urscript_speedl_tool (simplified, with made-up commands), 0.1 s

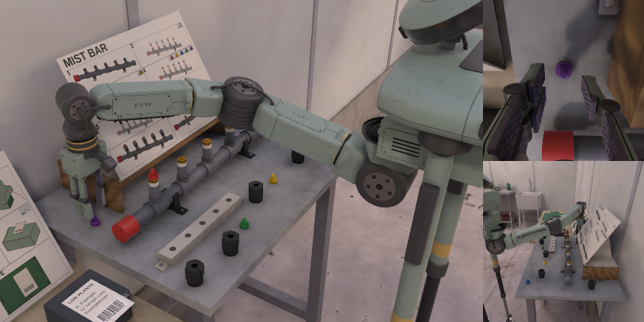R -331 740 1012, 0 100 0, 54 0 84, 38. Base. Camera 798, 0 53 85, 100 0 0

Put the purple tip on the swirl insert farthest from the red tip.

speedl(in_tool([-0.001, 0.000, 0.110, 0.00, 0.00, 0.00]), a=5)
rq_move(175)
set_base([0.000, 0.000, 0.00])
